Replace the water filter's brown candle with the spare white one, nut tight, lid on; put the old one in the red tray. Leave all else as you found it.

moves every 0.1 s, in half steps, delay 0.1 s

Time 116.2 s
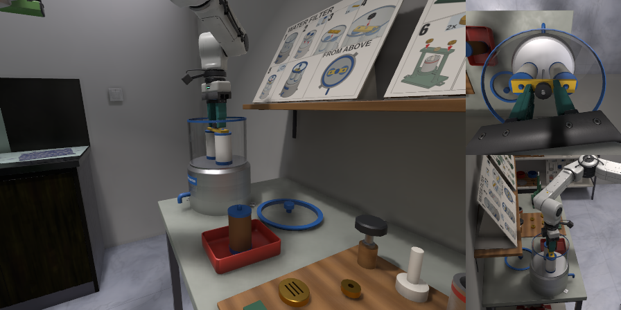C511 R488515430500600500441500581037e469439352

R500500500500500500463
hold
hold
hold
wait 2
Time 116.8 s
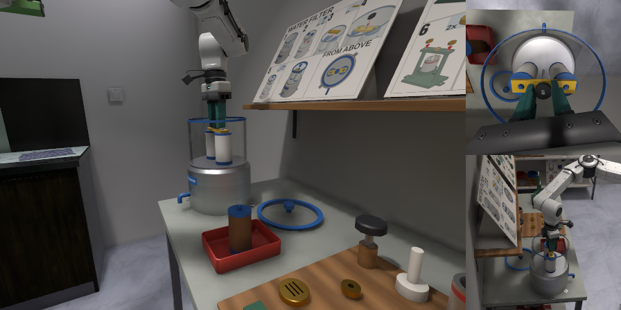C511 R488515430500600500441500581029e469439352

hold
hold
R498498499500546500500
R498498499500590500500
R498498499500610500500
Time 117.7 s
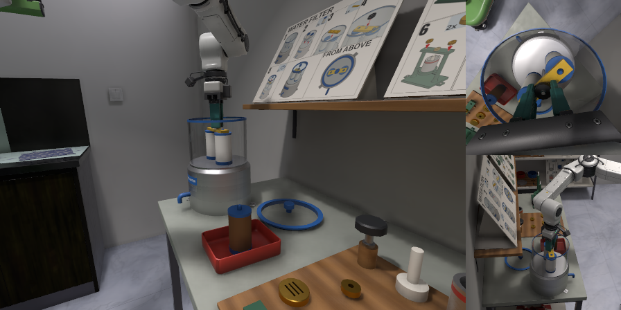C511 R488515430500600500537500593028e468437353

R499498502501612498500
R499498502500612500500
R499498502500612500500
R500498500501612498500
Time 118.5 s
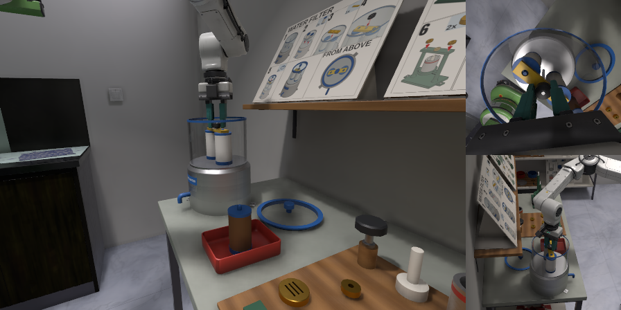C511 R488515430500600500591500460028e468433354

R500498500498612499500
R500498500498612499500
R500498500498612499500
R500498500498612499500
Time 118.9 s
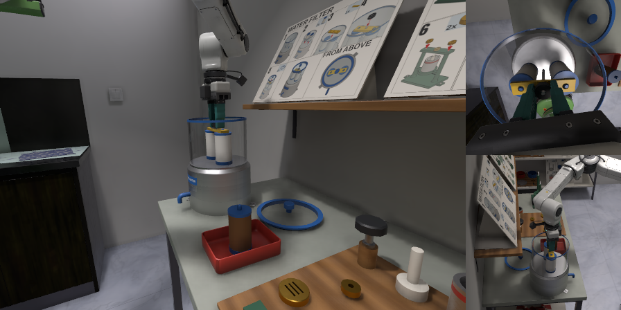C511 R488515430500600500534501406028e468430354

R500498500498612499500
R500498500498612499500
R500498500498612499500
R500498500498612499500
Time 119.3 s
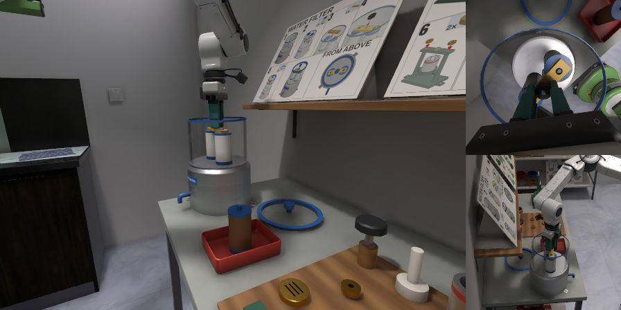C511 R488515430500600501456500410028e467427356

R500498500500612500500
R500498500500612500500
R500498500500606500510
R500498500500568500509
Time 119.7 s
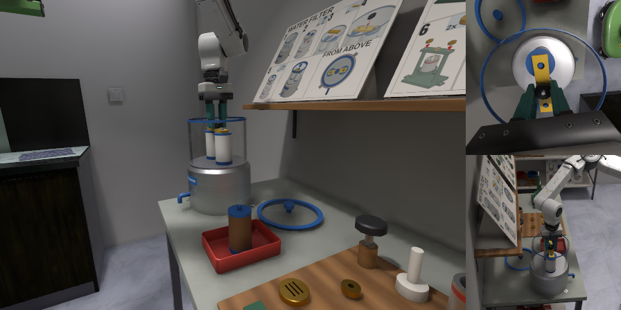C511 R488515430500600500405500469028e467423358

R500498500500526500500
hold
R499500497499492502500
R499500497499456502500
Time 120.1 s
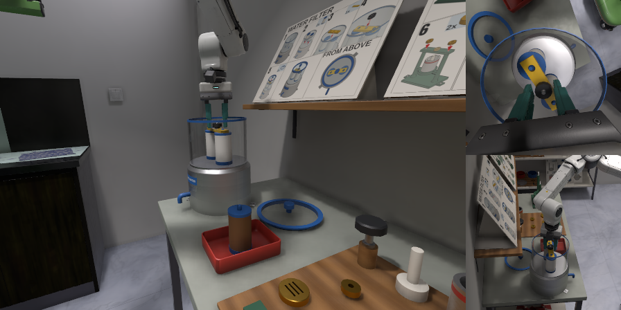C511 R488515430500600500401500489037e467423358

R500500500500414500500
R499498502500392500500
R500500500500388500500
R500500500500388500500
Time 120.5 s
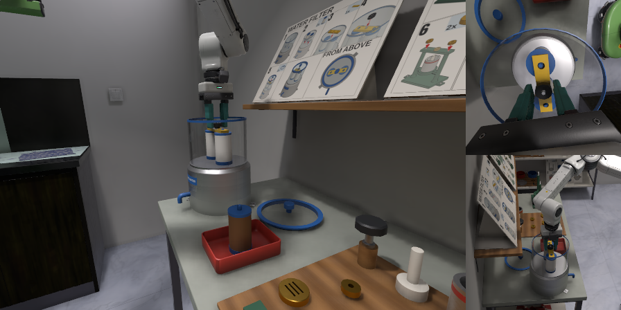C511 R488515430500600500424500434037e467426357

R501500498500388500500
R500498500500388500500
R500500500500388500500
R500498500500388500500
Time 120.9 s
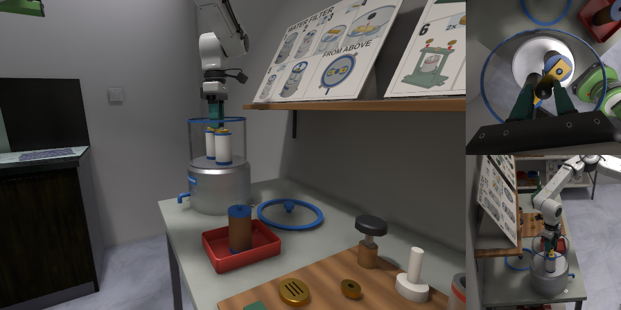C511 R488515430500600500495500400037e468429355

R500500500500390500500
R498500499502390501500
R500500500502388501500
R500498500500388500500
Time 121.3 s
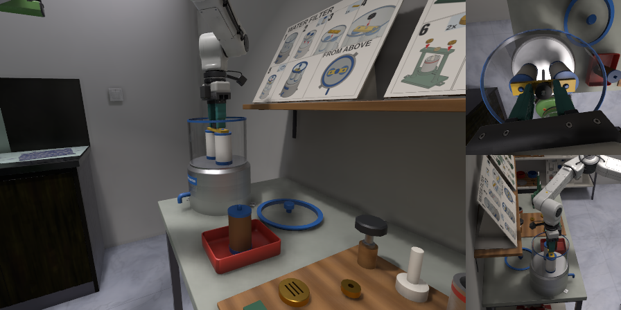C511 R488515430500600500568500427037e468432354

R500498500500388500500
R498500499500388500500
R500500500500388500500
R500500500500388500500
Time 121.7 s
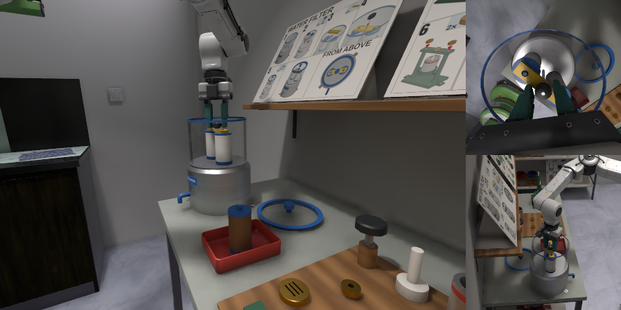C511 R488515430500600500600500499037e468435353

R500498500500388500500
R498498499500388500500
R498500499500388500500
R500500500500388500500
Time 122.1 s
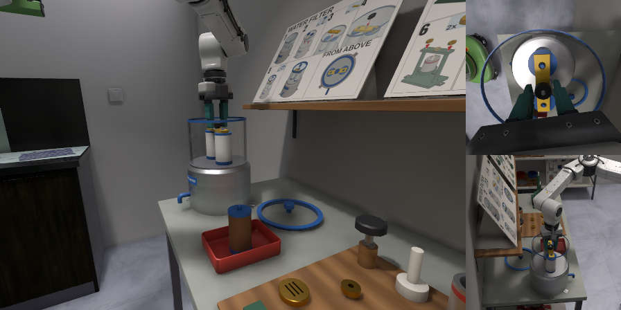C511 R488515430500600500570500571037e468437353

R500500500500388500500
R500498500499388502500
R500500500499388502500
R500500500500388500500
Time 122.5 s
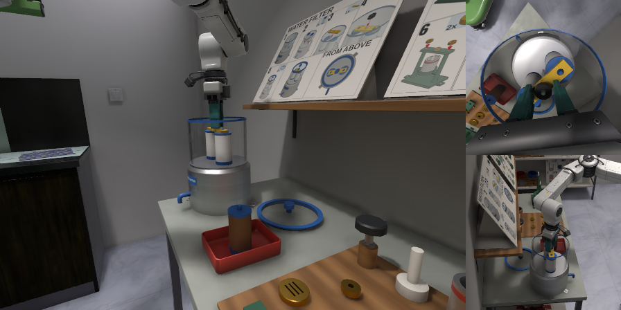C511 R488515430500600500497500600037e469439352

R498500499500396500500
R500498500500434500500
R500498500500474500500
hold
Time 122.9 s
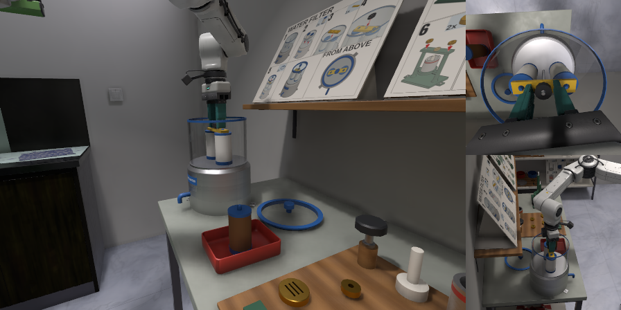C511 R488515430500600500442500581037e469439352

R498500499500500500463
hold
hold
hold
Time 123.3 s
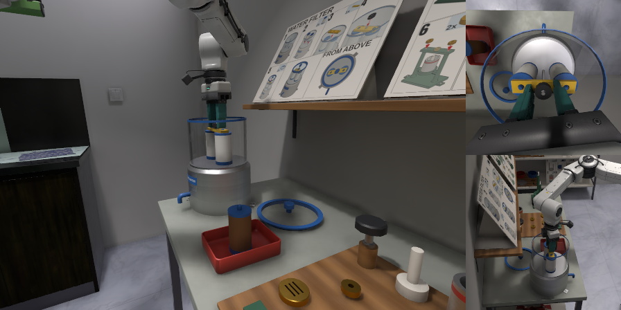C511 R488515430500600500441500581029e469439352

hold
hold
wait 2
R500498500500544500500
R500498500500590500500
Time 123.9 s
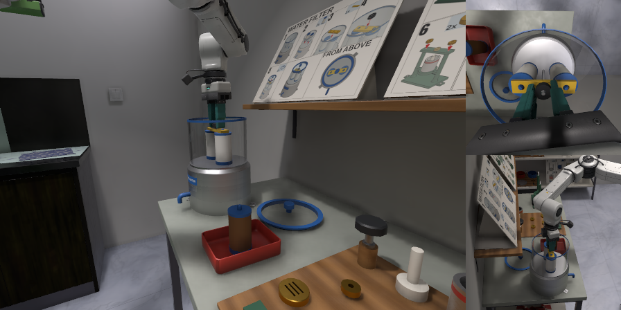C511 R488515430500600500450500587028e469439352

R500500500500610500500
R500500500500612500500
R500498500500612500500
R500498500500612500500
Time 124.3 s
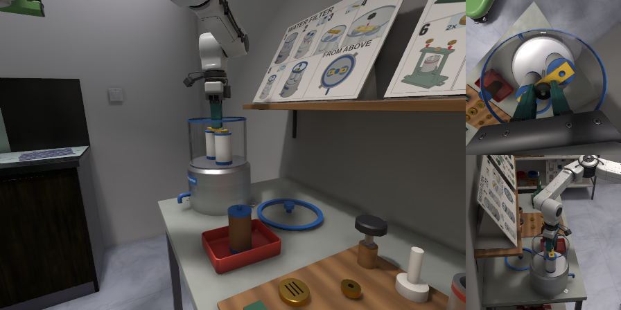C511 R488515430500600500527500596028e468438352

R500498500498612499500
R500498500498612499500
R500498500500612500500
R500498500500612500500
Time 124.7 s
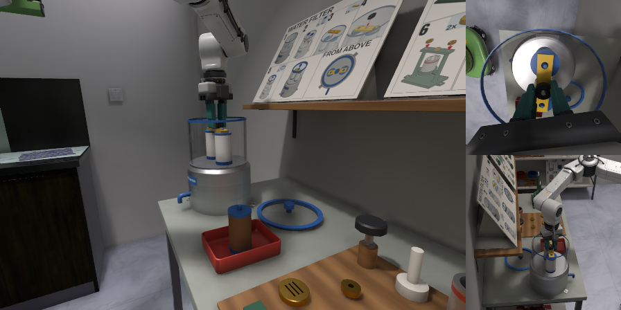C511 R488515430500600500588500547028e468436353

R500498500500612500500
R500498500500612500500
R500498500500612500500
R500498500500612500500
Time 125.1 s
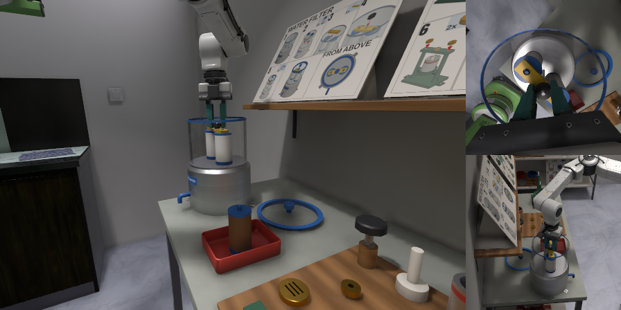C511 R488515430500600500595500469028e468434353

R500498500500612500500
R500498500500612500500
R500498500500612500500e498482508
R500498500500612500500
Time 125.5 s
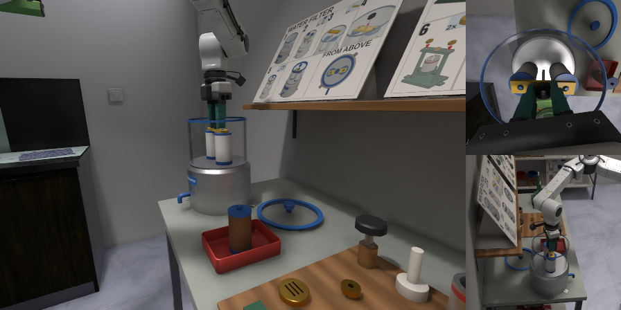C511 R488515430500600500543500410028e468431354

R500498500498612499500
R500498500498612499500
R500498500500612500500
R500498500500612500500
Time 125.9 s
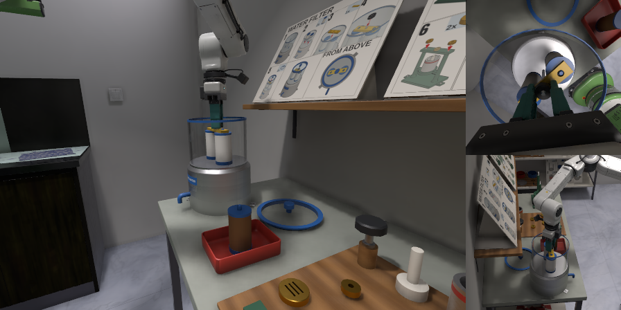C511 R488516430500600500465500406028e468428355

R500498500500612500500
R500498500500612500500
R500498500499612502500
R500498500499606502510
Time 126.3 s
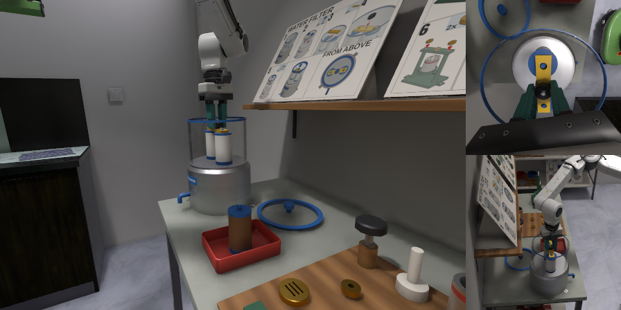C511 R488516430500600500408500460028e467424357

R500498500499568502509
R500498500500526500500
hold
hold
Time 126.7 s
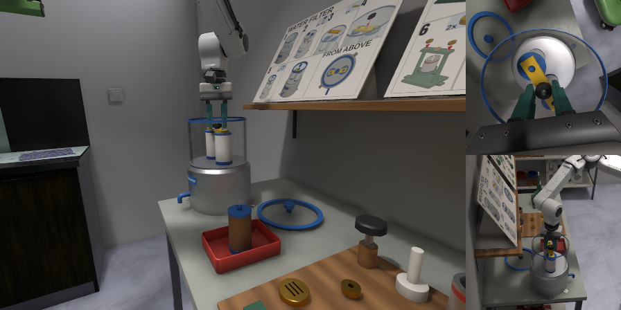C511 R488515430501600500401501490037e467423358

hold
R498500499499492502500
R500500500500458500500
R499500502500418500500
